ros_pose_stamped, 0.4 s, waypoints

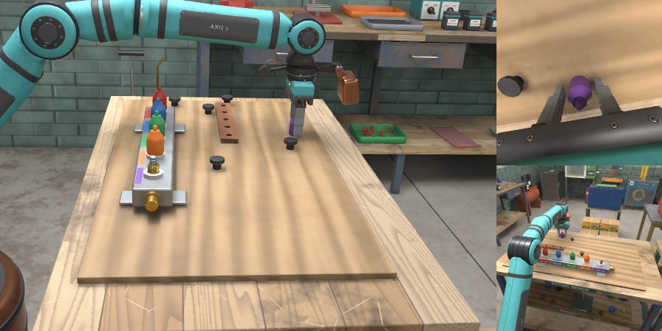R 978 76 30, 0 0 -100, -6 100 0, 45. Camera 788 -1309 525, 5 92 -40, 100 -4 5
pose: {position: {x: 0.9779, y: 0.0758, z: 0.0305}, orientation: {x: 0.031, y: -1.000, z: 0.001, w: 0.002}}
gripper: {position: 0.0450}

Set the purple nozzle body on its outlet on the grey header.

pose: {position: {x: 0.9779, y: 0.0751, z: 0.0295}, orientation: {x: 0.031, y: -1.000, z: 0.001, w: 0.002}}
gripper: {position: 0.0240}
